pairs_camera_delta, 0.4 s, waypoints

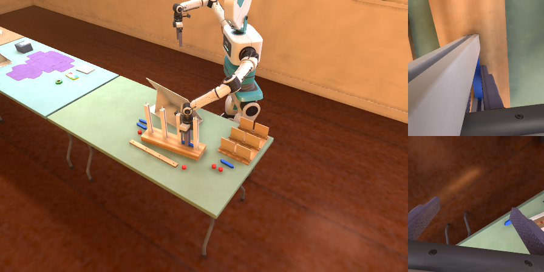R -199 -769 2323, -1 75 67, 20 65 -73, 128. L -107 44 1859, -4 80 60, 43 -53 73, 17. Base. Camera 1334, 1 -75 -66

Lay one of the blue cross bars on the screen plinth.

R: position x=+0 y=-3 z=-2 | L: position x=+1 y=+3 z=+4 rotation rx=+0.0 ry=+0.0 rz=+0.0 grip=-17 | base forward=+0 left=+0 turn_left=+0.0
